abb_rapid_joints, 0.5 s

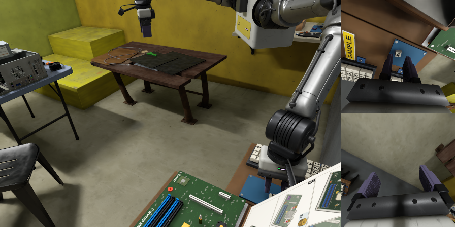R joints 103 10 -92 79 -78 92 59, 552 26 1087, 1 1 -100, 17 -99 -1, 94. L joints 6 110 -63 83 129 -42 29, 212 760 858, 0 0 -100, 92 -39 0, 26. Torso joints 299. Base. Camera 449 1133 1338, 2 -84 -54, -100 3 -8
T_ROB_R: MoveAbsJ [102.7,9.9,-91.9,78.7,-78.0,91.8,59.0], vmax, fine, tool0;
T_ROB_R: g_MoveTo 94.0;
T_ROB_L: MoveAbsJ [6.1,109.8,-63.2,83.0,129.5,-42.2,29.3], vmax, fine, tool0;
T_ROB_L: g_MoveTo 26.3;
Set_torso [299.1];
Set_base [0.0,0.0,0.0];

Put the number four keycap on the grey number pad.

T_ROB_L: MoveAbsJ [5.2,106.8,-63.0,81.4,127.9,-40.8,30.0], vmax, fine, tool0;
Set_base [0.1,0.2,0.0];
